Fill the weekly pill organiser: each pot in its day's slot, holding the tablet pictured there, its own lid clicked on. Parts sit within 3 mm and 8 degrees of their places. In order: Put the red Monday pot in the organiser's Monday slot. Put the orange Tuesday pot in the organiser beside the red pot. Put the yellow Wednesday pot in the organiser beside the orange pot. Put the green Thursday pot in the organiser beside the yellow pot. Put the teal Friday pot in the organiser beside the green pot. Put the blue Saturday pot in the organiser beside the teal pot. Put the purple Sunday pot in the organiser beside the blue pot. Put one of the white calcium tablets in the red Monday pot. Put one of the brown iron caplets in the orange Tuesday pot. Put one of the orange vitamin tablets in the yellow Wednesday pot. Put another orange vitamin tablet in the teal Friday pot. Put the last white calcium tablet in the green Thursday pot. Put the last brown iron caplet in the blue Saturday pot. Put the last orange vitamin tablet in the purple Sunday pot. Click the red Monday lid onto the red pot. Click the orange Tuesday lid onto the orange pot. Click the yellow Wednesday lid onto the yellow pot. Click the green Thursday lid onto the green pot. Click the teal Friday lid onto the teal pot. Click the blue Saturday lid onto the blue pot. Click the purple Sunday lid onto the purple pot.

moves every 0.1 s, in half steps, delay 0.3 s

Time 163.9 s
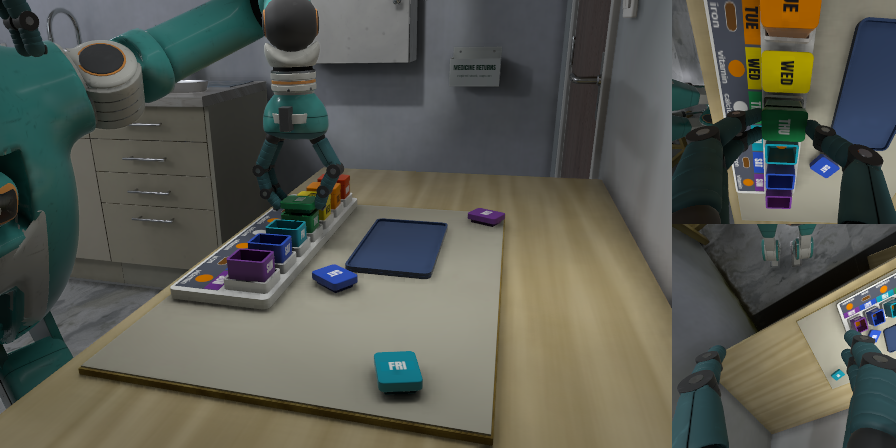C520 R419502366500600499568500573126t500425646i512574647m488574647e361462324 L485559443500600500596500471043t500530645i512470646m488470646e471491515

L500532500
L500532500
hold
L501528502
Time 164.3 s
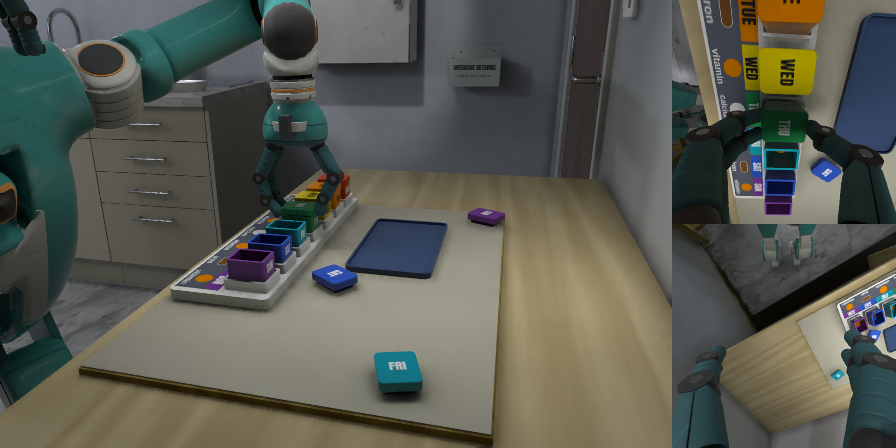C520 R418502367500600499568500573126t500425646i512574647m488574647e361462324 L485562443501600500596499471043t500530645i512470646m488470646e471491515

hold
L501526502t500482495i500514497m500514497
L501518502t500494499i500505500m500505500
L501510502t500501500i500499500m500499500
L500506500t500502500i500498500m500498500
L500502500t500503500i500497500m500497500
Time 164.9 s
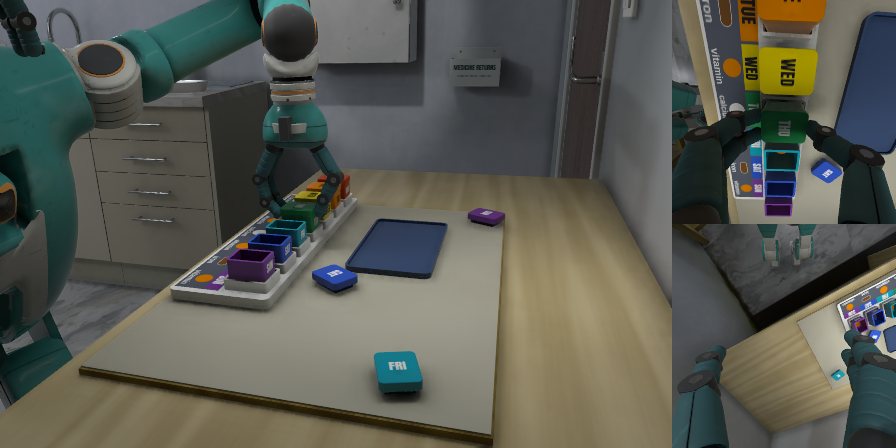C520 R418502366500600499568500573126t500425646i512574647m488574647e361462324 L485562443501600500596499471043t500530644i512470645m488470645e471491515

Lt500504500i500496500m500496500
L501496502t500506501i500495501m500495501
L500488500
L501480498t500503501m500497501
